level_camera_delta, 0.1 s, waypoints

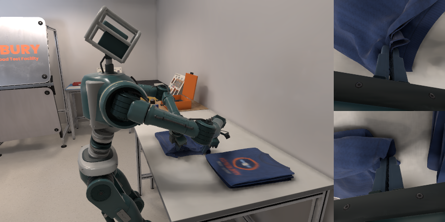R 207 555 1095, -27 92 30, 24 36 -90, 2. L 56 540 1095, 1 90 43, 48 38 -79, 4. Base. Camera 581, 0 28 96, 100 1 0

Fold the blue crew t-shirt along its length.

R496500499500501502503 L500499500500500500496 B500501500
